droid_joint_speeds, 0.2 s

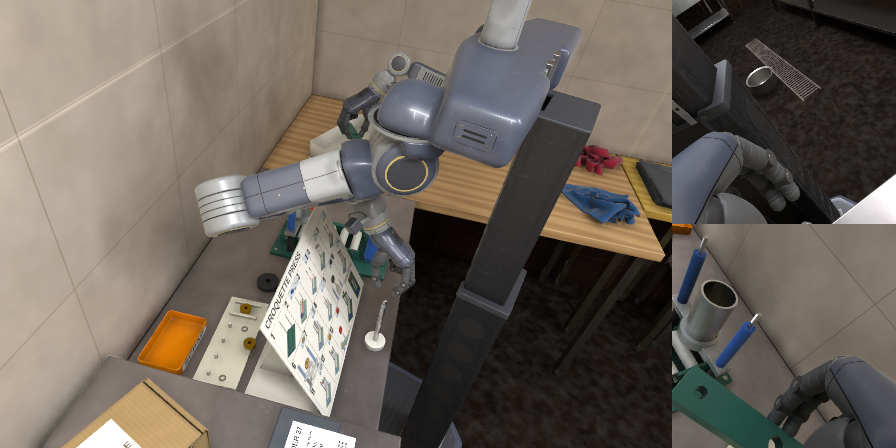R joints 89 58 -84 103 82 -71 -37, 422 -310 1078, 0 1 -100, 71 71 0, 25, tips 15 24 124, 24 64 126, 7 64 125, -10 43 56, -22 42 51. L joints 32 65 -131 126 83 -70 -69, 77 126 1003, -3 18 -98, 99 16 0, 25, tips 15 -27 124, 24 -66 125, 7 -66 126, -10 -40 66, -21 -39 59. Torso joints 756. Base. Camera -123 825 1744, 34 -69 -63, -85 -52 10

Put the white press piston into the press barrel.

[0.00, 0.00, 0.00, 0.00, 0.00, 0.00, 0.00, 0.89, 0.000, 0.000, 0.000, 0.000, 0.000, 0.000, 0.000, 0.000, 0.000, 0.000, 0.000, 0.000, 0.000, 0.000, 0.000, -0.04, -0.03, -0.03, -0.02, -0.05, 0.00, -0.01, 0.75, 0.000, 0.000, 0.000, 0.000, 0.000, 0.000, 0.000, 0.000, 0.000, 0.000, 0.000, 0.000, 0.000, 0.000, 0.000, 0.000, 0.000, 0.000, 0.00]
